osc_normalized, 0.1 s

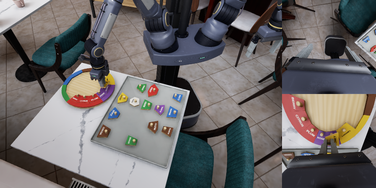R 255 -541 823, 0 0 -100, -88 48 0, 11. L 418 171 1025, 0 0 -100, 0 -100 0, 110. Base. Camera 944 -488 1532, -62 14 -77, 22 98 0

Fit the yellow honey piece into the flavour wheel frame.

[-0.143, -0.021, 0.000, 0.000, -0.001, -0.171, 0.85, 0.000, 0.000, 0.000, 0.000, 0.000, 0.000, -1.00, 0.000, 0.000, 0.000]
